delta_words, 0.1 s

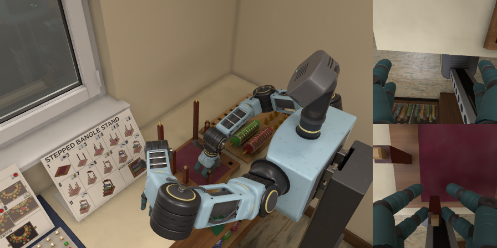R 80 1059 896, -11 99 13, 69 -1 72, 30, tips 19 -23 131, 19 23 131, -19 14 129, -19 -15 129. L -86 919 662, 0 100 0, 65 0 76, 112, tips 19 66 131, 19 -66 131, -19 -66 131, -19 66 131. Base. Camera 1174, 0 66 75, 100 0 0

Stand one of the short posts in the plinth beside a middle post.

R left 29 down 7 near 31 tipleft 1 open 1t500500500i500500500m500489495r500511495 L right 0 tipaway 0
